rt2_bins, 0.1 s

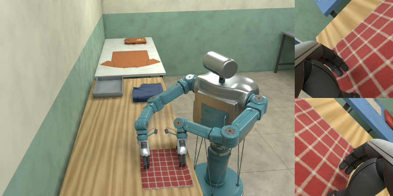R 681 -105 37, 1 2 -100, 65 76 2, 46, tips 15 16 125, 21 77 126, 4 78 126. L 532 25 35, 0 0 -100, -65 -76 0, 47, tips 15 -16 124, 21 -78 125, 4 -78 125. Base. Camera 1413 667 1018, -62 -63 -46, -71 71 -2

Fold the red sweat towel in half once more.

0 129 128 128 128 128 129 131 128 128 128 128 128 128 128 128 128 128 128 128 128 128 128 130 128 128 128 128 128 128 128 128 128 128 128 128
